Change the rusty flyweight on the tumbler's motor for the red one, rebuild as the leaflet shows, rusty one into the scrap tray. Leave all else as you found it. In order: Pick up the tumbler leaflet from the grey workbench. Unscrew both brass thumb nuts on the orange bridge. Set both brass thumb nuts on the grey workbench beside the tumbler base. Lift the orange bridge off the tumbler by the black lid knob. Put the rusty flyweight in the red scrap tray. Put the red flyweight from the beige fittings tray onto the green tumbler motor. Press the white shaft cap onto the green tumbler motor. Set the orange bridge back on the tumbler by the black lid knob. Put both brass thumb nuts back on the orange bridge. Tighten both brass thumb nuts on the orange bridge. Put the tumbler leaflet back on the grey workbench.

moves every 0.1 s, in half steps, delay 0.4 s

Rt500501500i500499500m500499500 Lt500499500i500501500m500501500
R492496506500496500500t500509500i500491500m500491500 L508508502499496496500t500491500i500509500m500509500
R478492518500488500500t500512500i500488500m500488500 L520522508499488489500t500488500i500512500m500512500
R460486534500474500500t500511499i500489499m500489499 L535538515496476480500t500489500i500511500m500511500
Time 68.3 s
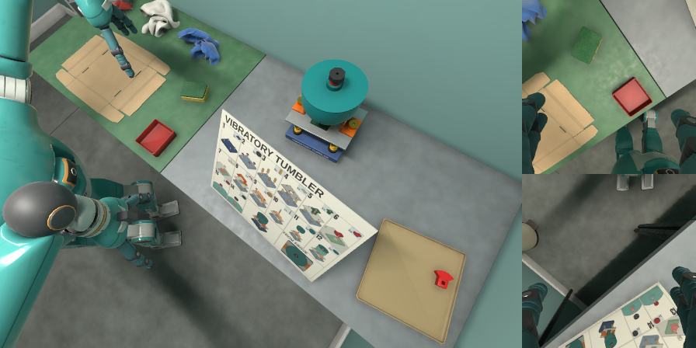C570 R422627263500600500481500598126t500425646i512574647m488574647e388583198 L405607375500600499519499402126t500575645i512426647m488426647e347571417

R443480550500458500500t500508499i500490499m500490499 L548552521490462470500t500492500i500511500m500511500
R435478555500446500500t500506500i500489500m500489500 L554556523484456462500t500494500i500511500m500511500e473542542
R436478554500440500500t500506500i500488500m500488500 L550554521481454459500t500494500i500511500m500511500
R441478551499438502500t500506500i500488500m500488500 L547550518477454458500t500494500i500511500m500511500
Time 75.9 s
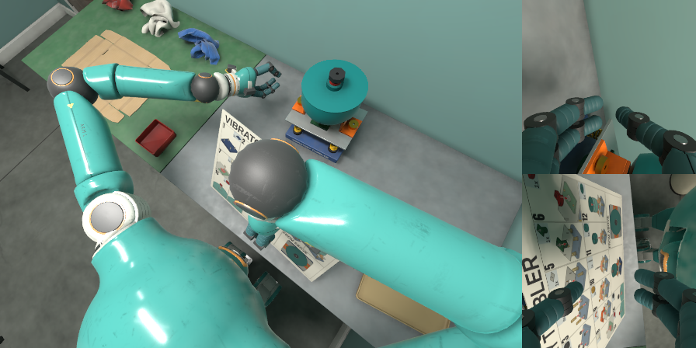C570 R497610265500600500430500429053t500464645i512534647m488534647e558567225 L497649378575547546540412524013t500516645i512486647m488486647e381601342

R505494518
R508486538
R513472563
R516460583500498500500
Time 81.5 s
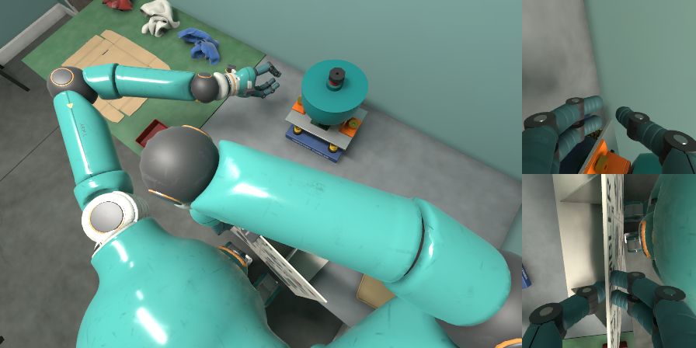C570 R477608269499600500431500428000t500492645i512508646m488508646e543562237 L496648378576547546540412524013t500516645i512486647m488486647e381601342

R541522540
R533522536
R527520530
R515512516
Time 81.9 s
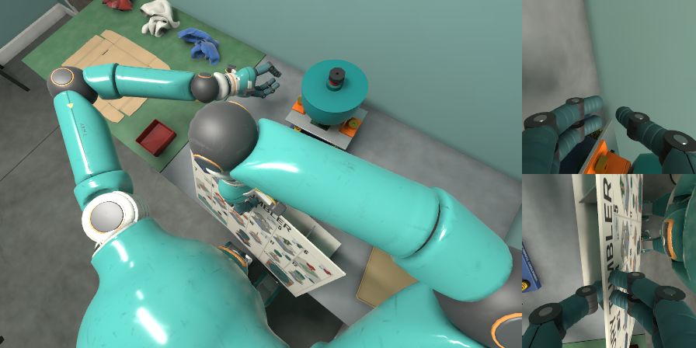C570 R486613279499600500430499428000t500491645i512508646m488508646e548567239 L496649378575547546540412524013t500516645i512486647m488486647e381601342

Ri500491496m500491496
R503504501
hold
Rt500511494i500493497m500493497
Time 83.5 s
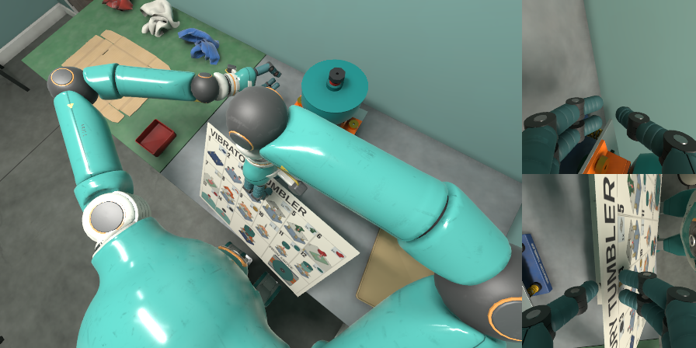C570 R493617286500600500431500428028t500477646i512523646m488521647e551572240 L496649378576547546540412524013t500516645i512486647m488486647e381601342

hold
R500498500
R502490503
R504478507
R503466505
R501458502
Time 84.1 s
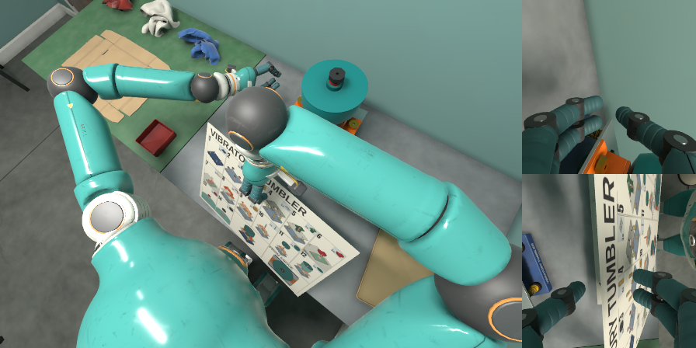C570 R493617286500600500430500428050t500466646i512533647m488533647e551572240 L496648378576547546540412524013t500516645i512486647m488486647e381601342

R498454497
R494454494
R495472496
hold
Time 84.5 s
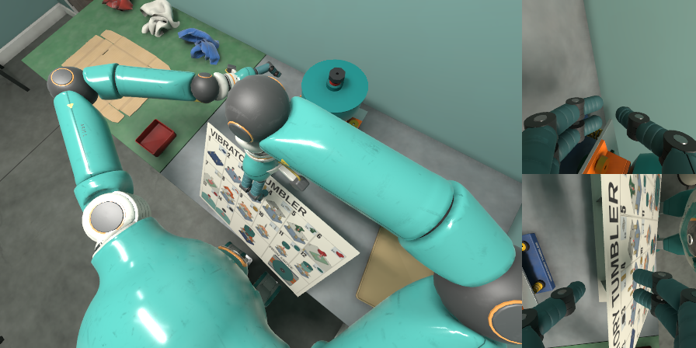C570 R494613287500600500430500428050t500466646i512533647m488533647e550570240 L496649378575547546540412524013t500516645i512486647m488486647e381601342

hold
hold
hold
R514500510t500509500i500491500m500491500 L509498489
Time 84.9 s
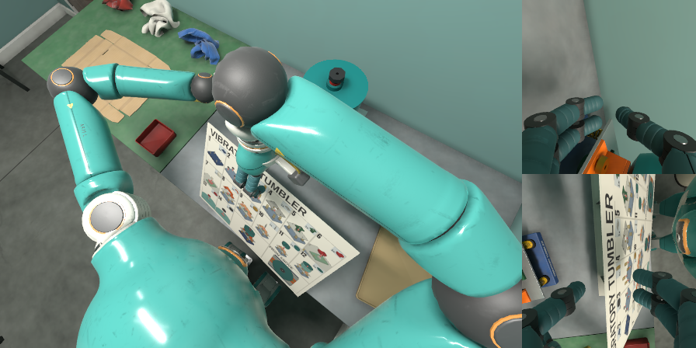C570 R493604286500600500430500428050t500466646i512533647m488533647e547567239 L496648378576547546540412524013t500516645i512486647m488486647e381601342

R532500522t500513500i500488500m500488500 L520496480
R557502539t500513500i500488500m500488500 L534498475500498500500
R579504554t500505500i500492500m500492500 L543500474
R596508561t500512495i500491497m500490497 L542508484
R603512561t500504500i500497500m500497500 L535514498
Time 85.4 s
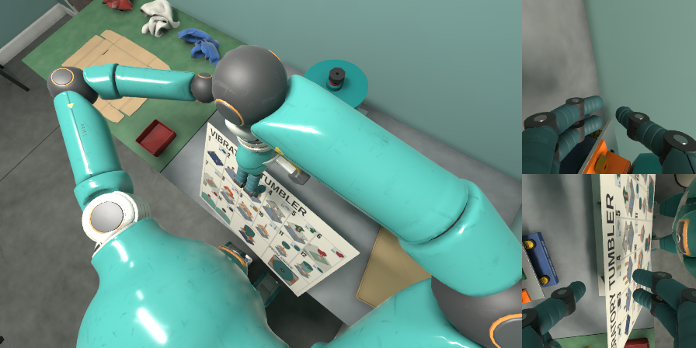C570 R494604287500600500431500428046t500468646i512531647m488531647e548567239 L497648377576547546540412524013t500516645i512486647m488486647e381601342

R606520559505500497500t500509497i500493498m500493498 L527514504
R605528553511500491500t500521490i500483493m500483493e522520493 L518510502
R604540544523498480500t500502500i500498500m500498500e534518475 L510504501
R598550536534496472500t500509497i500493498m500492498e548520456
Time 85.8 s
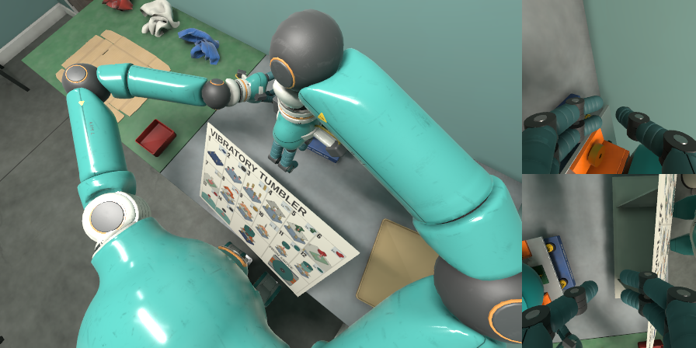C570 R510605297499600500431500428020t500481645i512518646m488518646e551572240 L505649373575547546540412525013t500516645i512486647m488486647e389603345

R591564526543496464500t500487506i500508504m500508504
R583574520551498457500
R569586514551496454500
R555590511551496454500 L500500500
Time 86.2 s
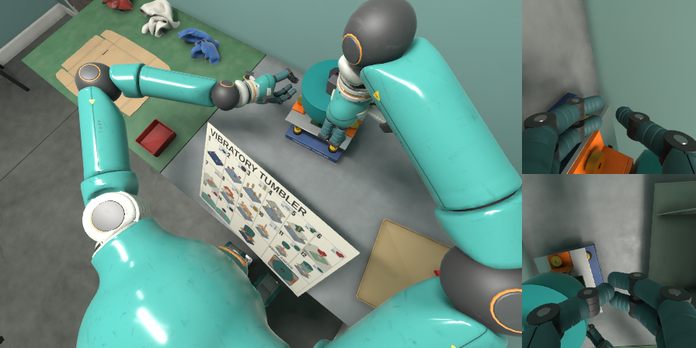C570 R533611309506599508431510428000t500496640i512507642m488507643e556577239 L510651373575547546540412525013t500516645i512486647m488486647e393604346

R544594516550496455500e529546476
R537592526546496457500e512536504
R526576540536496467500e500534529
R519556550524498479500e493530540
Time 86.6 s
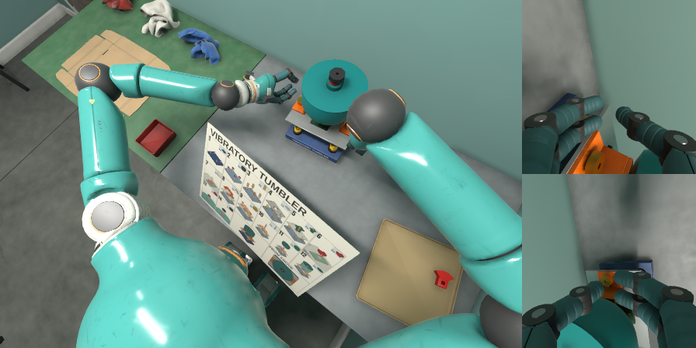C570 R552627314534585541443553437012t500485645i512514646m488514646e568584226 L510651373575547546540412525013t500516645i512486647m488486647e393604346

R515538548514500488500e490528540
R513520537e492516527
R507510522
hold
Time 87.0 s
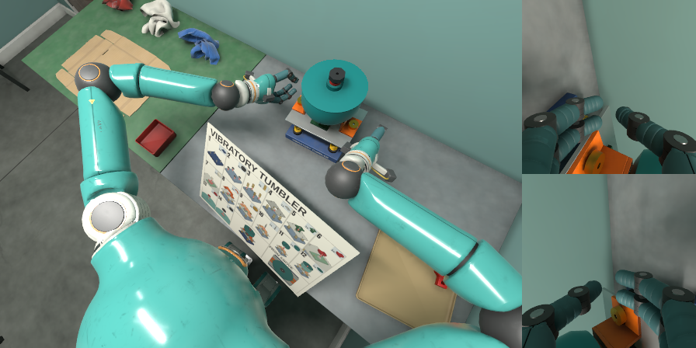C570 R561645320554554564465584459014t500484646i512515646m488515646e572593225 L510651373575547546540412525013t500516645i512486647m488486647e393604346

hold
hold
R497494499 L516498506
R494490499 L532494512e532492505
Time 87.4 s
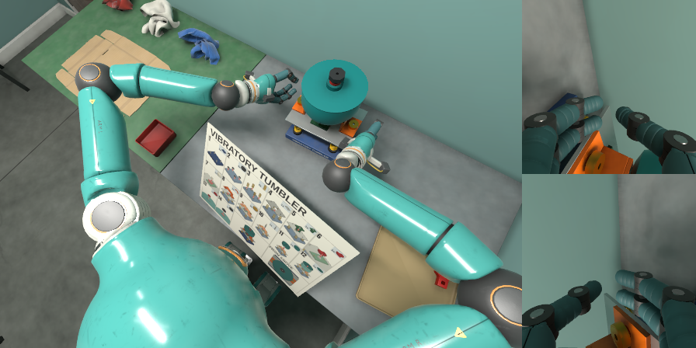C570 R564651328557547567470588464014t500484646i512515646m488515646e571597232 L510651373575547546540412525013t500516645i512486647m488486647e393604346

R492488498502502499500 L548490514500502500500
R487488499502504499500 L553490515
R480490506 L549494506
R477492513 L539496493
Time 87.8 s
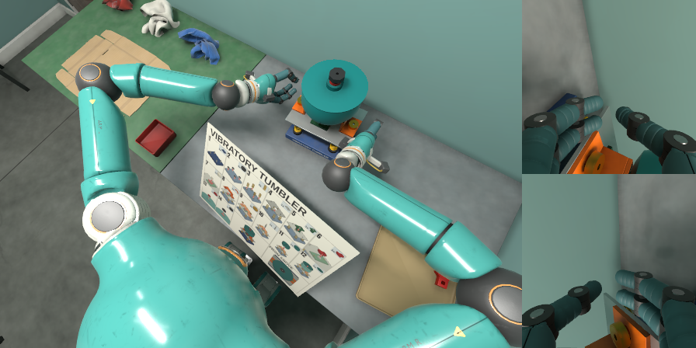C570 R563650328557547568470588464014t500484646i512515646m488515646e571597232 L511651374575547547540412525013t500516645i512486647m488486647e394604347

R474496519 L529496478
R474500527 L523500466500502500500m500498500
R493504533e483500525 L498502468
R507502543m500504501 L479504461e482496498
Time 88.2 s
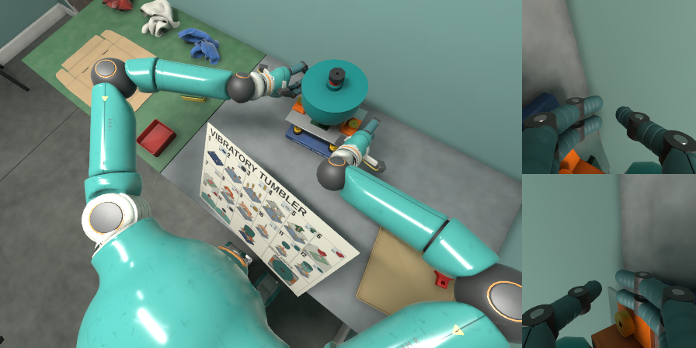C570 R560648328558547567469588465014t500484646i512515646m488515646e569596234 L521649376576547546540412524013t500516645i512486647m488486647e404604348

R518502546m500506502 L467504457m500497501
R517500547 L463502455m500494501
R516502549m500506502 L462502458m500493502
R517502547 L465502461m500492502
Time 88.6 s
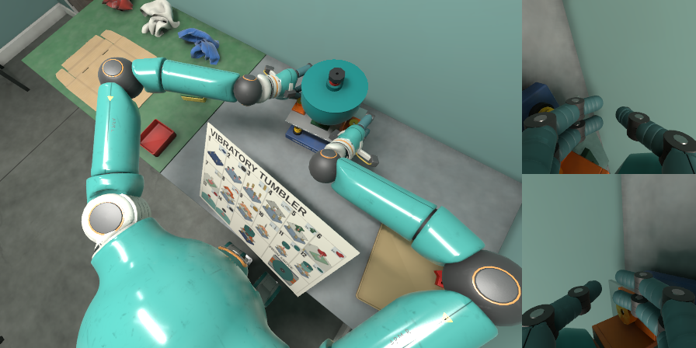C570 R558647332559547566469588465012t500484646i512515646m488511645e566596238 L524648373575547546541412523012t500516645i512486647m488487646e407604348

R517502525 L471502481m500492502
R513502498m500500501 L484502508m500492501
R493500471e506492487 L513500527m500494501e511496502
R469500453m500498500e504486488 L544500538m500499500e545494506
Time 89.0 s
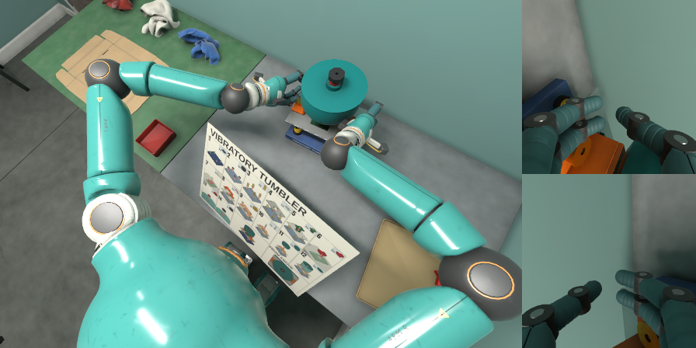C570 R565647339558547566470588463014t500484646i512515646m488516646e566597239 L516648368575546546541411523011t500516645i512486647m488489646e399603347

R458500447m500497499e504488488 L560500537m500503499
R457502449e503492491 L559502531m500503500
R461502480 L547502505m500502500
R473502510 L527504482
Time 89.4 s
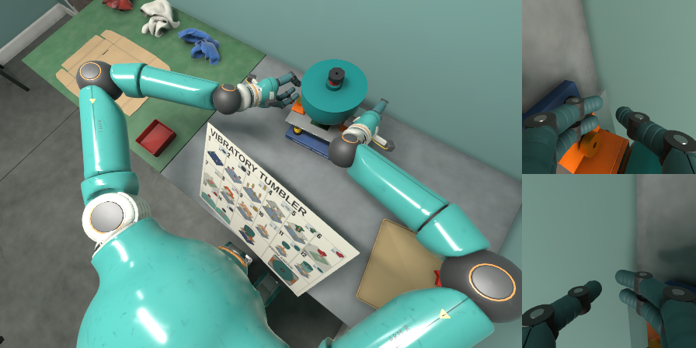C570 R567647339557547567470588464016t500484646i512515646m488518648e567597238 L513648369576547545540412524016t500516645i512486647m488481647e396603347

R494502528m500502500 L494502473
R509502539 L474502464
R520502549m500504501 L468504463m500498501
R521502551e487504520 L466502463m500497501
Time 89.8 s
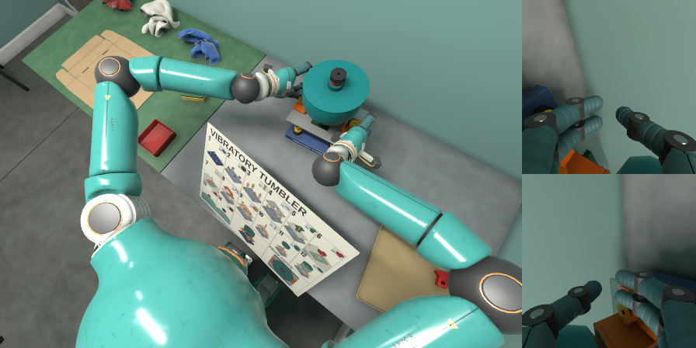C570 R558647330558546567470589465013t500484646i512515646m488513646e568595236 L524648374576547545541412524013t500516645i512486647m488486646e407603348

R520502549m500505502e489508519 L462502461m500495501
R521502546e488512522 L460502462m500494502
R519502526 L469502482m500493502
R514500500 L484500508
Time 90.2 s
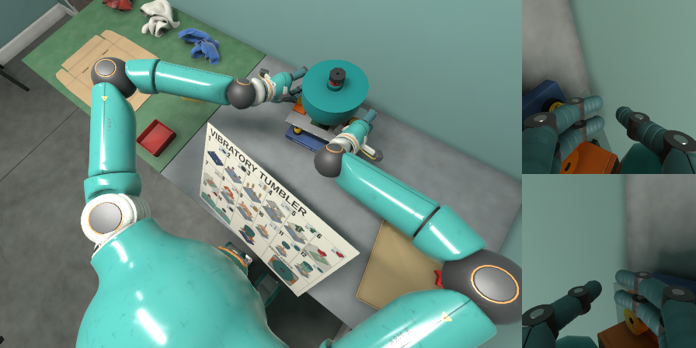C570 R562647335559547566470588464013t500484646i512515646m488513645e567597238 L520648370576547546541412523012t500516645i512486647m488489646e403603348

R493500471 L513500527m500495501
R469500453m500499500 L544498538m500500499
R457500447m500498499 L560500537m500502499e560498508
R458500451e500488493 L557500532m500502499
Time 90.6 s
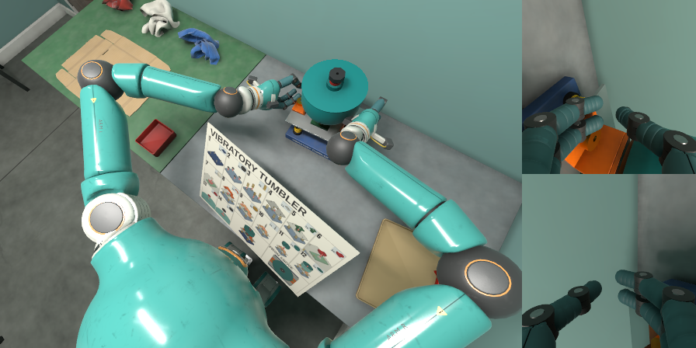C570 R568647342557547567470588463015t500484646i512515646m488517647e566597239 L512648366576547546540412523013t500516645i512486647m488486647e396603347

R461502480m500499500e491488508 L547502505
R473502510e485498522 L525504483
R495502529e487506523 L494502473
R510500541m500503501e491508518 L475502466m500498501
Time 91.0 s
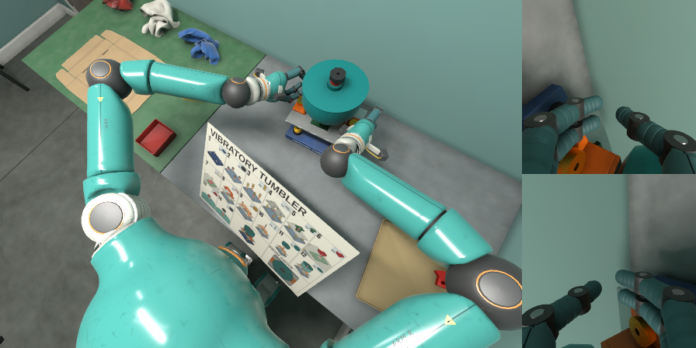C570 R562647333558546567470589465015t500484646i512515646m488516647e568597236 L519648373576547546540412524014t500516645i512486647m488485646e402603348

R520500549m500504501e492512517 L467502462
R521502551e491510518 L462502461m500497501
R522502551m500504501 L461502459m500495501
R521500546 L461502463m500494501
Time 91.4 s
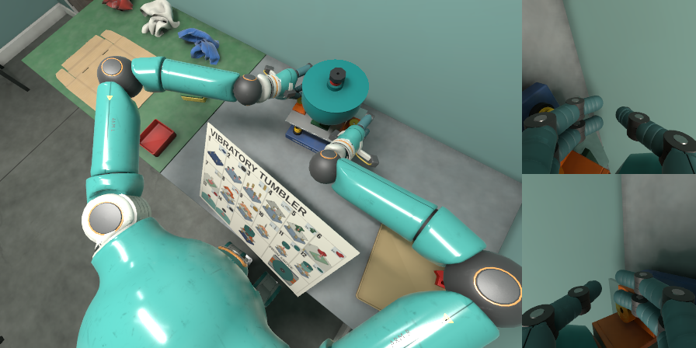C570 R558647332559547566469588465013t500484646i512515646m488512646e567595238 L524648373575547546541412523012t500516645i512486647m488487646e407603348

R519502526 L470500484m500493501
R513500498m500502501 L483500507
R486498461m500501501 L500498522
R460496436e511486476 L514494524m500500501
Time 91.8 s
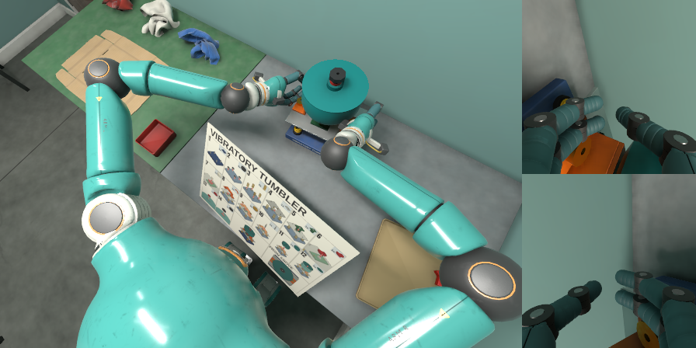C570 R565647339558547566470588464014t500484646i512515646m488514646e566597239 L515648368575547546541412523012t500516645i512486647m488488646e399603347

R466494453m500498500e503482486 L516494513m500502500
R488498482m500498499e497492499 Lm500503499
Rm500498499e500500500
hold
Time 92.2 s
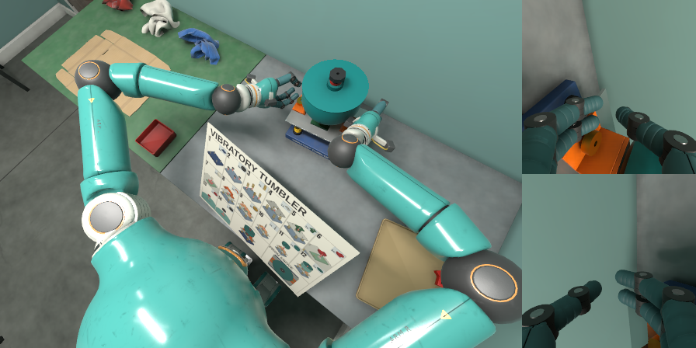C570 R566647338557547567470588464015t500484646i512515646m488517647e568597237 L512648368576547545540412524015t500516645i512486647m488482647e395603346

R499500498 L507500503m500501500
R491502489 L539502522
R479504483 L569506536e569506510
R473504499 L563506511e559502506
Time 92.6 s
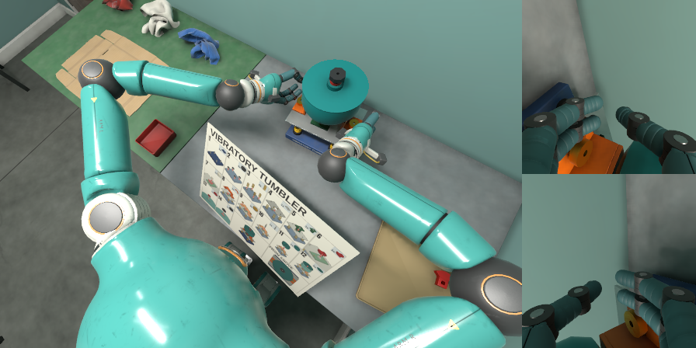C570 R562647332558546567469589465015t500484646i512515646m488516647e568595235 L514648370576547545540412524014t500516645i512486647m488484646e397603347

R471502522 L535504477
R489502534 L497502466m500498501
R506500542 L480502458
R515500552m500503502 L471502452
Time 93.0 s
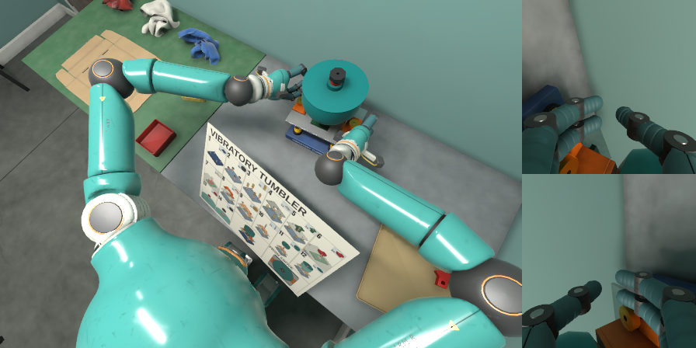C570 R560647330558546567469589465014t500484646i512515646m488515647e568595235 L521648374576547545540412524013t500516645i512486647m488486646e404603348

R517502554m500503502 L466502453m500495501
R514502553e485508524 L465502454e472492494
R516500549m500503501 L465502458m500493501e474492493
R519500526m500503501 L471502481
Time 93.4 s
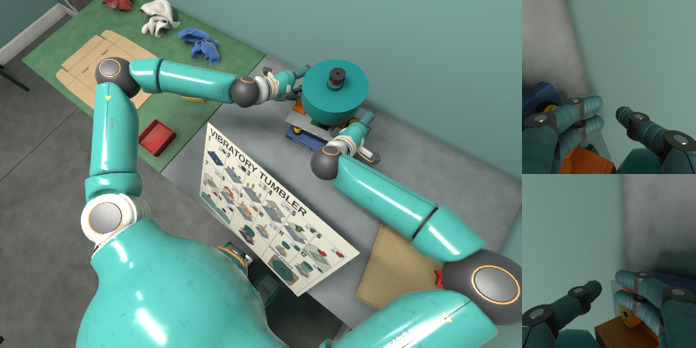C570 R560647334559547565469588464013t500484646i512515646m488513645e566596238 L522648371576547546541412522012t500516645i512486647m488488646e405603348

R518500498 L482502509m500493501
R496500469 L510500529
R470500451m500499500 L543498539m500499500
R456500445e504490488 L560500537m500503500
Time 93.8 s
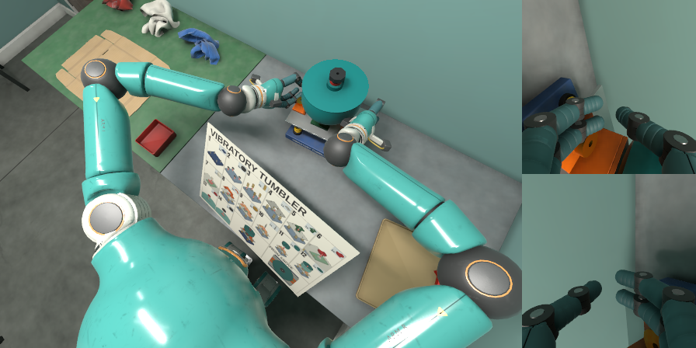C570 R567647341558547567471588463014t500484646i512515646m488515647e566597239 L513648366575547547541412523012t500516645i512486647m488487646e397603347

R456500452m500498499e500486493 L559500531
R457500483e489490512 L548502500m500502500
R467502515 L533502474
R490502533 L498502468e502494499
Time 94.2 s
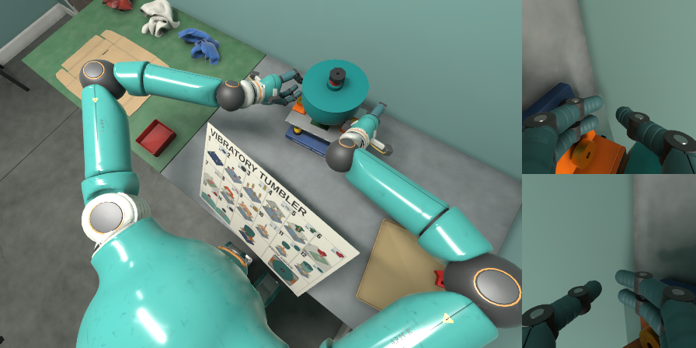C570 R565647336557547567470588465015t500484646i512515646m488517647e568597236 L516648371576547545540412524015t500516645i512486647m488481647e399603347

R504500545m500503501 L478502459e482494498
R515500552 L471502457m500497501
R517502554 L467502454
R517502554 L465502454m500494501
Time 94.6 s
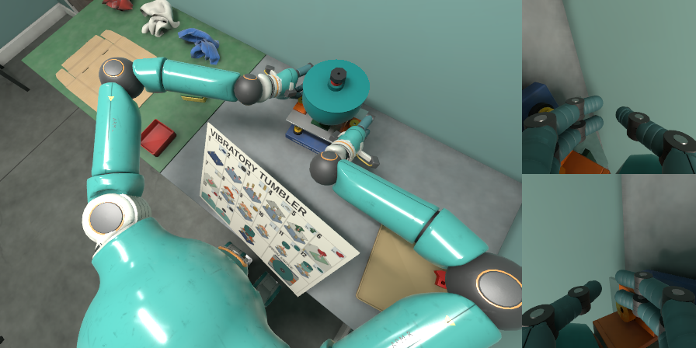C570 R558647331559546566469589465013t500484646i512515646m488513646e567595237 L525648373575547546541412524012t500516645i512486647m488487646e408604348

R516500549m500502502 L464502457m500494501
R519500526m500502502 L471500481m500493501
R518500498 L482500509
R496500469 L510500529m500495501e510496501
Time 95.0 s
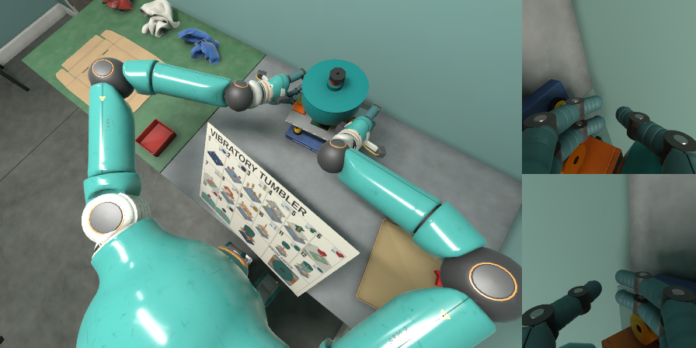C570 R563647337559547566470588463014t500484646i512515646m488514646e566596239 L518648369575547546541412522012t500516645i512486647m488489646e401603348

R471498452m500499499e504488485 L541500540m500499500e540494507
R458498447m500499499e502484489 L560500537m500502500e558500507
R456500452m500499499e500488493 L559498531
R457500483 L548500500m500502500
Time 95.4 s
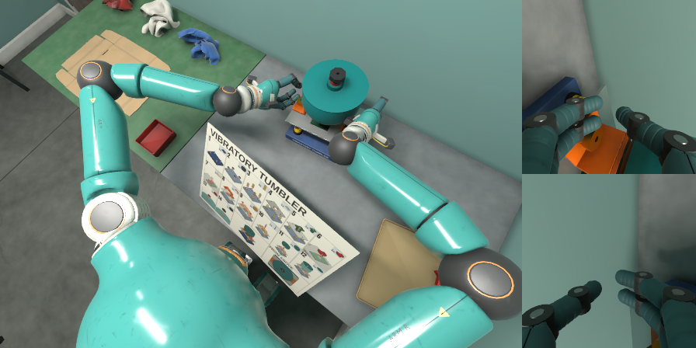C570 R568647341557547568470588463015t500484646i512515646m488517648e567598238 L512648367576547545541412523014t500516645i512486647m488484647e395603347

R467502515 L528504474
R489502534 L498502468m500499500
R505500544 L479502461
R515500552 L471502457
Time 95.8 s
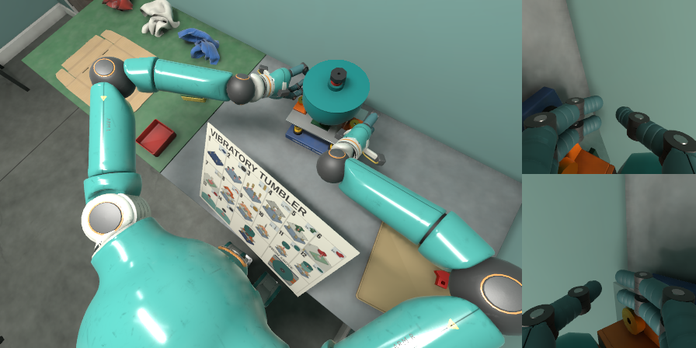C570 R560647331558546567470589465014t500484646i512515646m488515647e568595235 L522648374576547545540412524013t500516645i512486647m488485646e405603348

R518502556e487508523 L467502454m500497501
R517502554m500501501 L465502454m500495501
R516500549 L464502457m500494502
R519500526 L471502481
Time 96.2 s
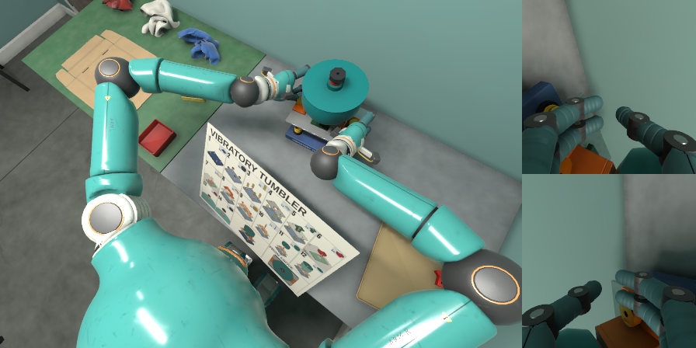C570 R560647333559547565470588464014t500484646i512515646m488514646e566596238 L522648371576547546541412522012t500516645i512486647m488488646e405603348

R516500494 L482500509m500494501e479492494
R487498458 L498496523m500495501
R458496437m500499500e508488480 L514492524m500499500
R465498454e502486489 L515498512m500502499
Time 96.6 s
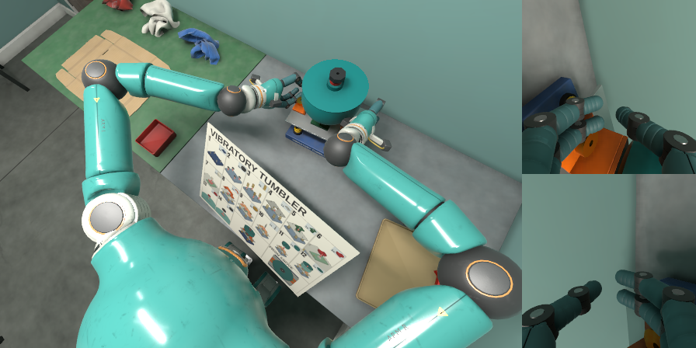C570 R567647341558547566471588463015t500484646i512515646m488516647e566597239 L513648366575547547541412523012t500516645i512486647m488488646e397603347

R489500483e499494498
hold
Lm500501500
R499500498 L507500503
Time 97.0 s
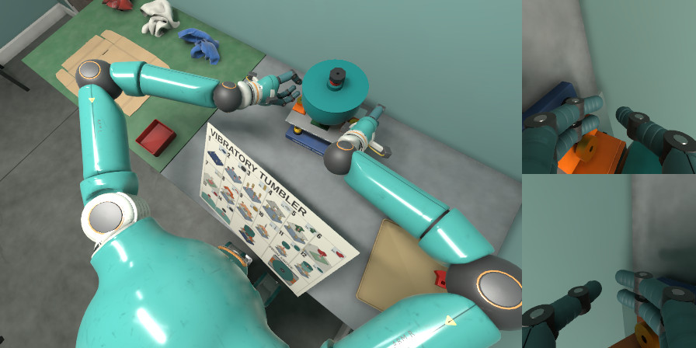C570 R563646334557546567470589465015t500484646i512515646m488516647e568596235 L513648369576547545540412524015t500516645i512486647m488482647e396602347

R490502488 L539502522
R479504483 L569504536
R471504500 L563504511e564502506
R470502520 L535504477
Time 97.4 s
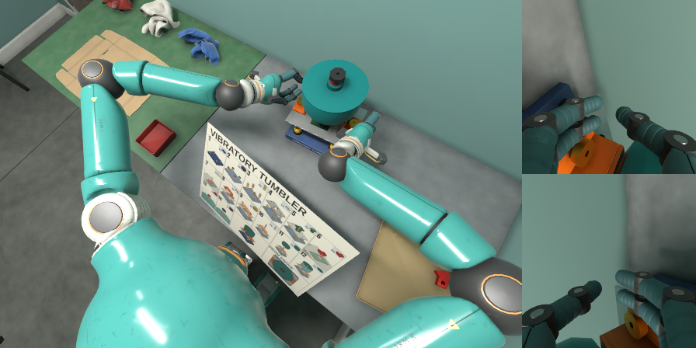C570 R562646332558546567469589465014t500484646i512515646m488515647e568596235 L514648370576547545540412524014t500516645i512486647m488484646e397602347

R488500532m500501500 L498500468
R506498542 L478502459
R515500552m500502501e487504520 L469502453
R518502556m500502501 L467502454m500496501
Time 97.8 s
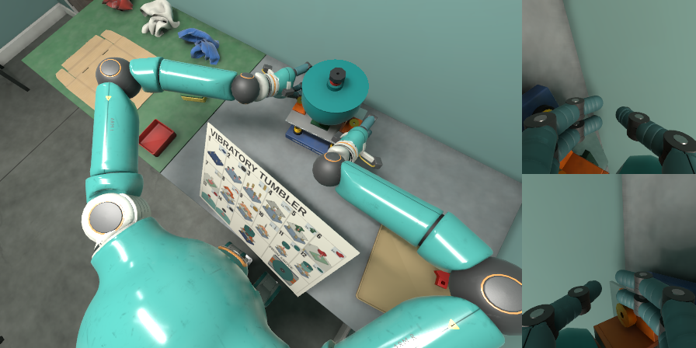C570 R558647331558546567469589465014t500484646i512515646m488514647e568596236 L524648374576547545540412524013t500516645i512486647m488486646e407603348

R517500554 L466502453
R515500548 L465502454m500494501
R518500524 L471502481m500494501
R517500496 L482500509m500494501e479492494
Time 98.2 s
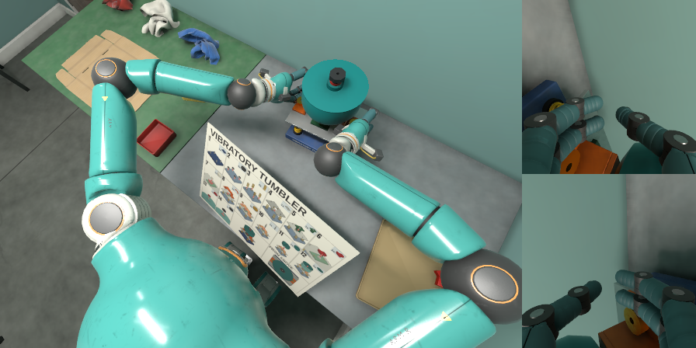C570 R562647336559547565470588464014t500484646i512515646m488514646e566596238 L520648370576547546541412522012t500516645i512486647m488488646e403603348

R496500469 L510498529e512490499
R471500452m500499500 L543498539m500499500e540498507
R458500447 L560502537m500502500
R456498452e498484494 L559498531
